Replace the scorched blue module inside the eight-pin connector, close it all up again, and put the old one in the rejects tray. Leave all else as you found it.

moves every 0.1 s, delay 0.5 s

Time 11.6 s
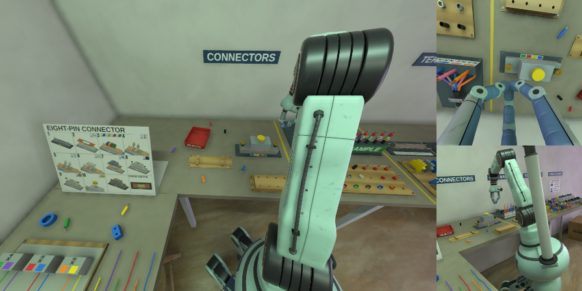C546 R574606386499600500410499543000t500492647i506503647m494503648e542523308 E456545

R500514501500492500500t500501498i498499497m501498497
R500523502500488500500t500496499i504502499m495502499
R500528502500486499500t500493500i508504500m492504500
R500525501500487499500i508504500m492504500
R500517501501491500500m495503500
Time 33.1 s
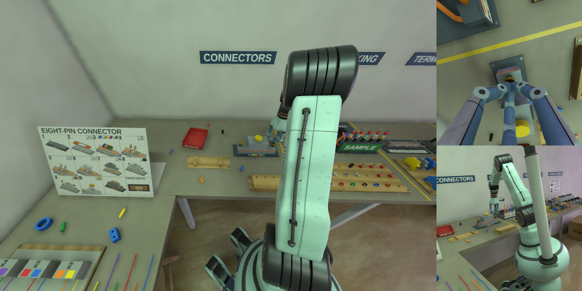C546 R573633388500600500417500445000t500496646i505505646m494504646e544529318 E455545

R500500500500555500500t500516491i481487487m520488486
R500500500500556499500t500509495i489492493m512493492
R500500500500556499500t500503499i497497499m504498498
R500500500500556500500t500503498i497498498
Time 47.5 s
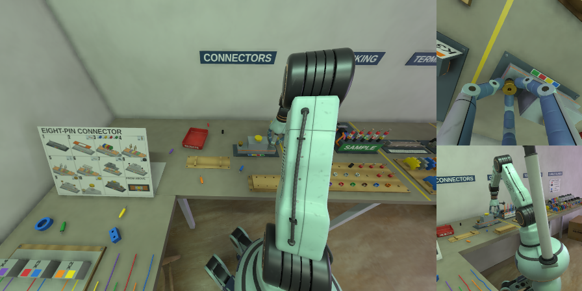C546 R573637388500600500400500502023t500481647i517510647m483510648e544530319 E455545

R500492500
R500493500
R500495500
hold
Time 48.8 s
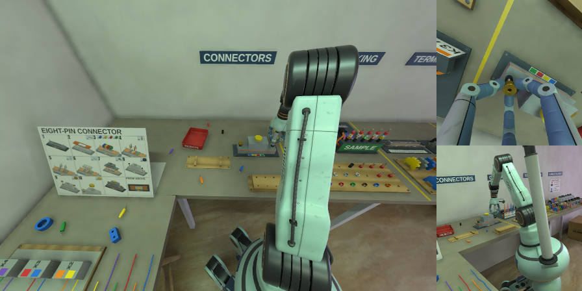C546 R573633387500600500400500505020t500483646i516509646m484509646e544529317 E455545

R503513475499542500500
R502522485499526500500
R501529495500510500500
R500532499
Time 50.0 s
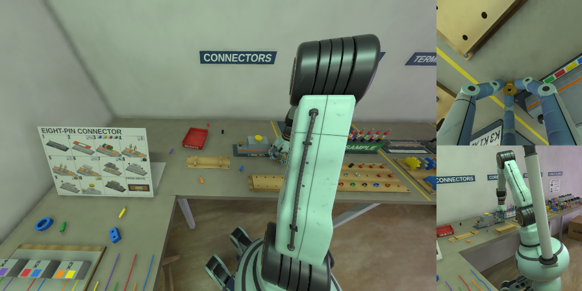C546 R576647367500600500468500595020t500483646i516509646m484509646e544525312 E455545

Rt500499500i501501500m499500500
Rt500497500i503502500m497502500
Rt500495500i504502500m496502500
hold
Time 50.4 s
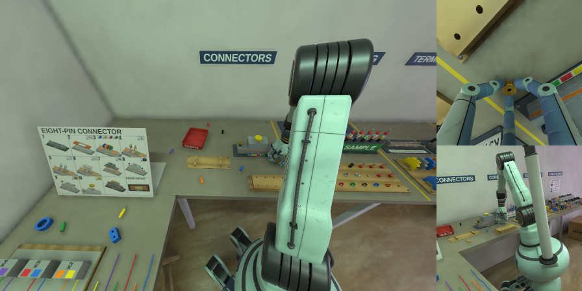C546 R576650367500600500468500595020t500483646i516509646m484509646e545527314 E455545

Rt500497500m497502500
Rt500498500
Ri501501500
hold
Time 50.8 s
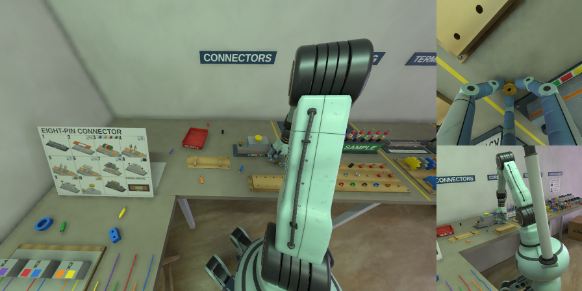C546 R576650367500600500468500595024t500481646i518510646m482510647e545527314 E455545

Rt500499500
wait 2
R500489500
R500477500
R500466500
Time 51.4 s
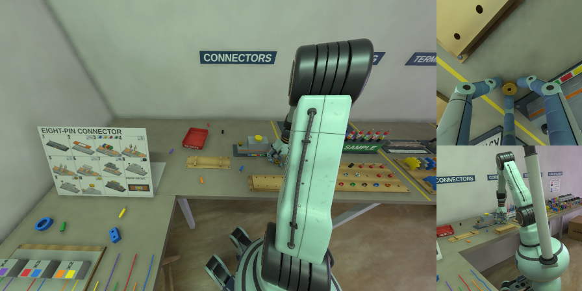C546 R576650367500600500468500595033t500475646i521512646m478512647e545527314 E455545

R500459500
R499455501500502500500
R495457503499508500500t500504500i497498500m504498500
R484468508499524500500
R473481513500540500500t500504500m504498500
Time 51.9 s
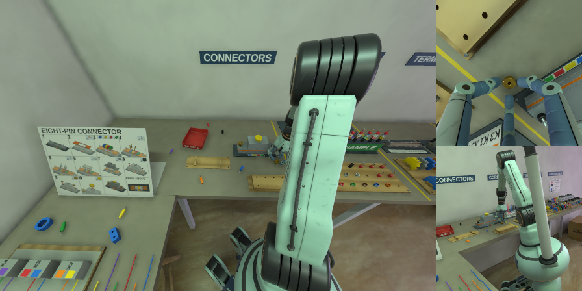C546 R576644367500600500468500595034t500475646i521512646m478512647e544525311 E455545

R467491516500549499500t500504500i497498500m504498500
R465497517500553500500t500504500i497498500m504498500
R465500517500554500500t500504500m504498500
R465501517500554500500t500504500i497498500m504497500
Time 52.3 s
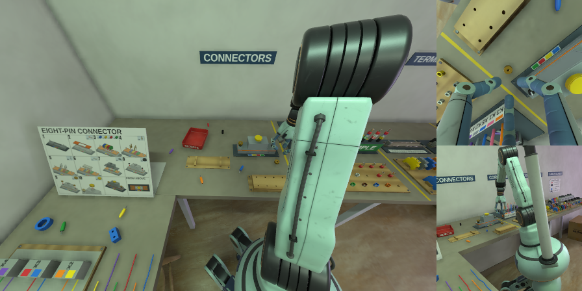C546 R574625368500600500477500597030t500477646i520512646m480512647e540519302 E455545

R465501517501554500500t500504500i497498500m504497500
R465500517501554500500t500504500i497498500m504497500
R465500517501554500500t500504501i497498501m505498500
R466501517501553500500t500504501i497498501m505498500
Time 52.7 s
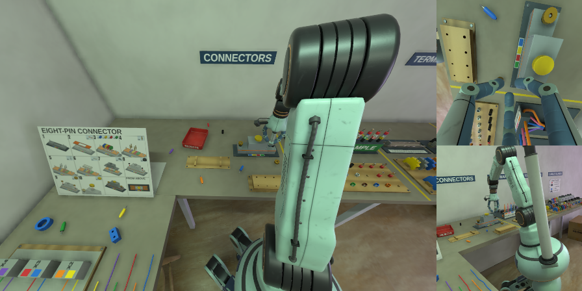C546 R560622375501600500548500588021t500482646i517510646m484509647e535519301 E455545

R466503516501553501500t500505500i496498500m505497500
R469506514500549501500t500506500i495497500m505497500
R479513510500533500500t500506500i495497500m504497500
R491518505501514500500i495497500
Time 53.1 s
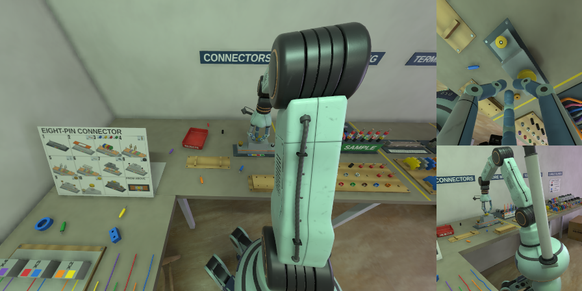C546 R544622382501600500597499526012t500487646i513508646m489506647e532521304 E455545

R498512501501505500500t500503498i496498499
Rt500506497i494497497m507496496
R500501499i495497497m506496496
Rt500507497i494497496m507495495
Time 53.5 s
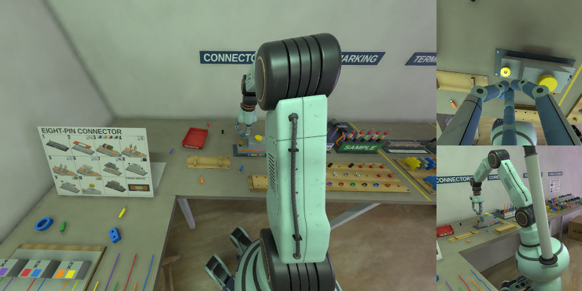C546 R530625389501600499588499452001t500492648i509505647m494504648e528525311 E455545

R500501500500501500500t500506497i494497497m507495496
R500506501500508500500
R500512501500518500500
R500511501500532500500
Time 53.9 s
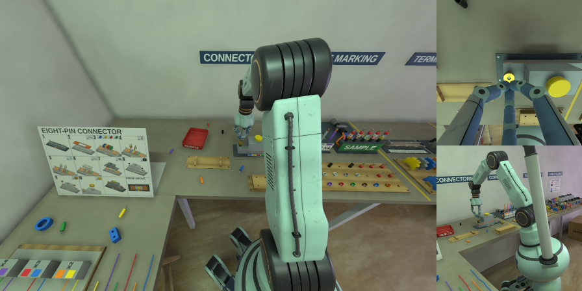C546 R529628389501600500585500448000t500493648i507504648m494504648e527526312 E455545

R500507500500544500500t500505497m506496496
R500505500500546500500
R500505500500540500500
R500510500501524500500
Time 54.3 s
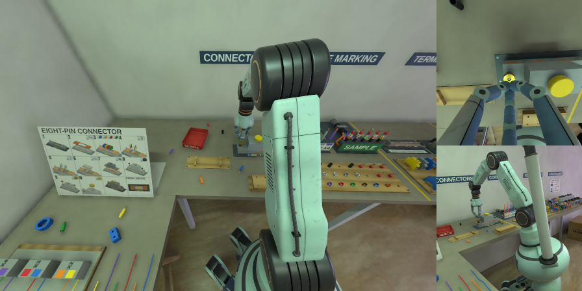C546 R529630389501600500581500441000t500494647i507504647m494504648e527526312 E455545

R500515500500505500500
R500513499500478500500
R499513500499456500500t500512494i486492491m515491491
R499512500499446500500t500520488i477486483m524486482
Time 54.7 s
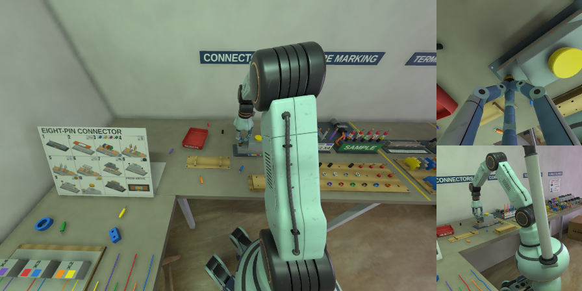C546 R529633389500600500532500405000t500494647i507504647m494504648e527528314 E455545

R500512500499443500500t500523486i474484479m528483478
R500512500499443500500
R500512500499443500500
R501512500499443500500
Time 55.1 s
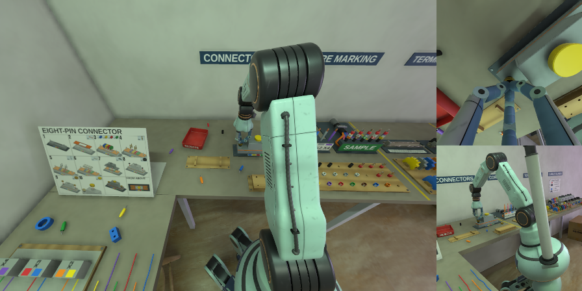C546 R529635390500600501549501413000t500494647i507504647m494504647e527528315 E455545

R501512500499443500500
R501512500499443500500
R501512500499443500500
R500512501499443500500
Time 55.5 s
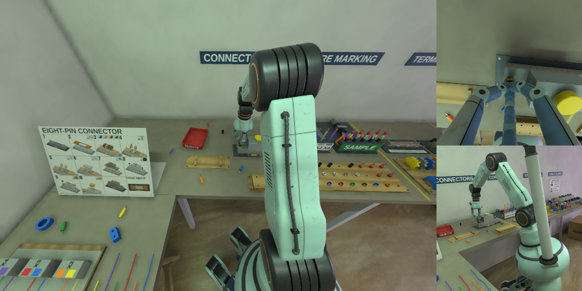C546 R529635390500600501597500477000t500495646i505504646m495504646e527528315 E455545

R500512501499443500500
R500512501500442500500
R500512501500443500500
R500512501499443500500
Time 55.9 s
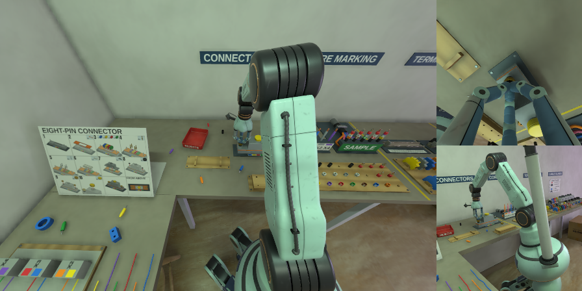C546 R529635390500600500588500548000t500495646i505504646m495504646e527528315 E455545

R500512501499443500500
R499512501499443500500
R499512501499443500500
R499512501499444501500
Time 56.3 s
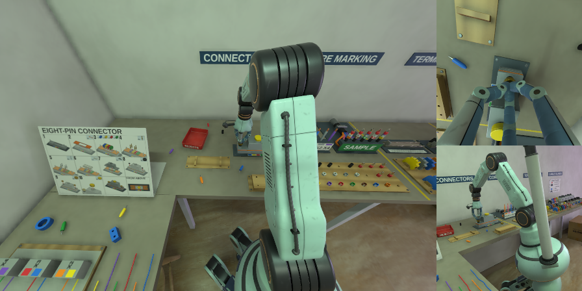C546 R529635390500600501523499597000t500495646i505504646m495504646e527528315 E455545

R499512501499443501500
R499512501499443500500
R499512501499443500500
R499512500499443501500
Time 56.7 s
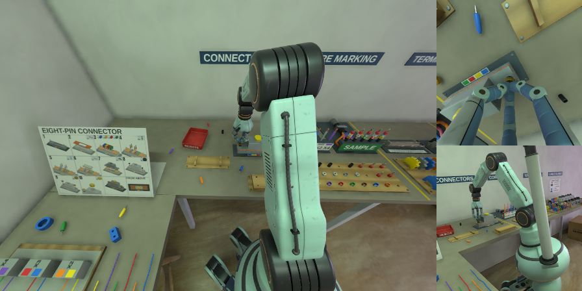C546 R529635390501600501436500577000t500495646i505504646m495504646e527528315 E455545

R499512500499443501500
R498513500499443500500
R498513500499443500500
R499513500499443500500
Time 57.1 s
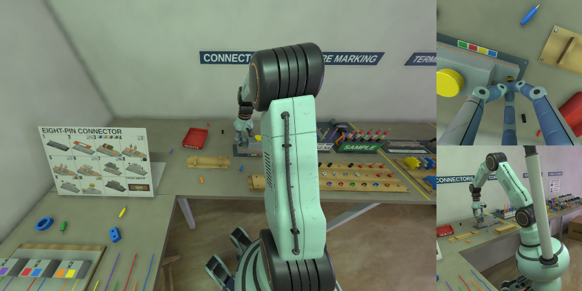C546 R529635390501600501400501504000t500495646i506504646m495504646e527528315 E455545

R499513499499447500500
R499513499498466500500
R499513499498487500500
hold
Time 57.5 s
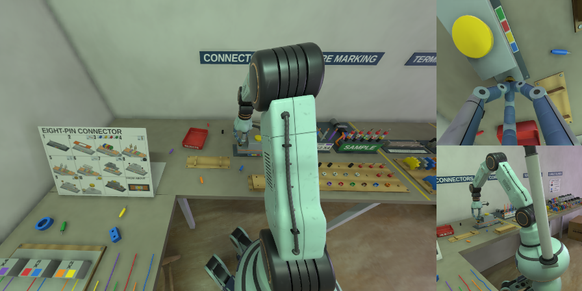C546 R529635390500600501423501437000t500495646i506504646m495504646e527528315 E455545

hold
R499504499
R499497499499503500500
R499495499500522500500
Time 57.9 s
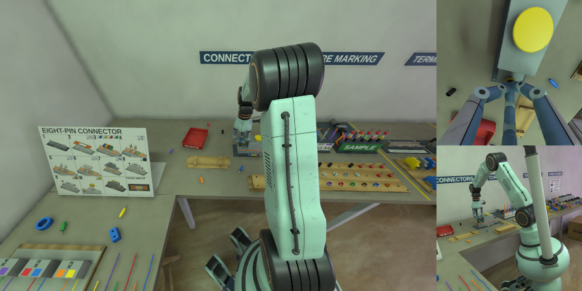C546 R529635390500600501472501404000t500495646i506504646m495504646e527528315 E455545

R500496499500543500500
R500499500500553500500
R500501501500555500500
R500500500500555500500
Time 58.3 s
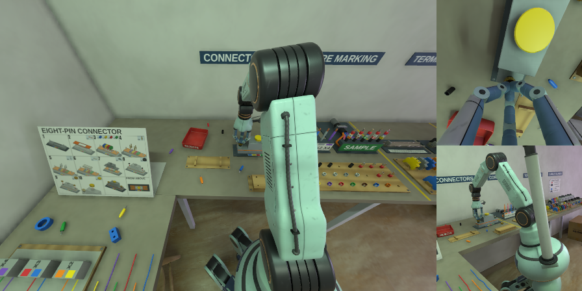C546 R529634389500600500472500404000t500495647i506504646m495504647e527528314 E455545

R500500500500556500500
R500500500500556500500
R500500500500556500500t500517490i480488486m521487485
R500500500500555500500t500510495i489494493m513492492
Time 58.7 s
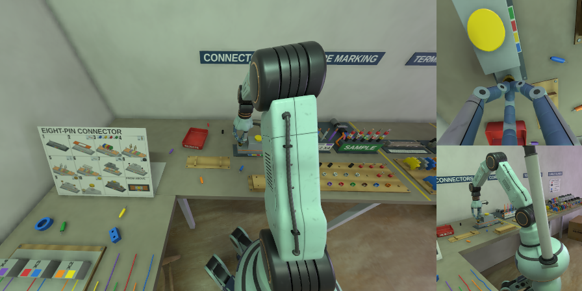C546 R529633389500600500421500439000t500495647i506504646m495504647e527527314 E455545

R500500500500555499500t500503498i497498498m505497497
R500501500500556499500i496498498
R500501500500555500500m505497497
R500500500500555500500
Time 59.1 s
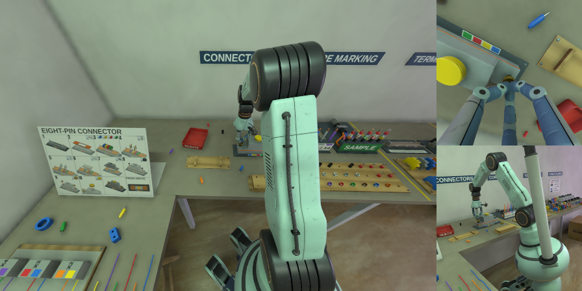C546 R529633389500600500402500518000t500495647i506504646m495504647e527527314 E455545

R500500500500556500500t500504498i496498497
R500500500501555500500
R501500500501555500500
R500500500500556500500m505497497
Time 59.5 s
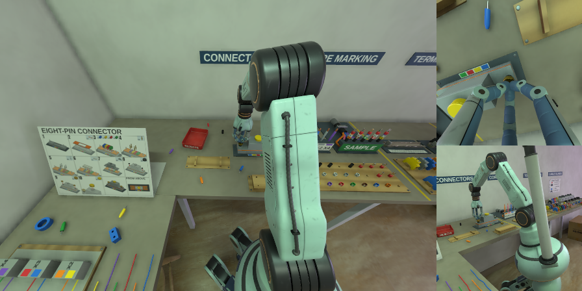C546 R529633389500600500447500585000t500494647i507505647m494505647e527528314 E455545

R500500500500556500500t500503498
R500500500500555499500
R500500500500556499500i495498498
R500500500500555500500
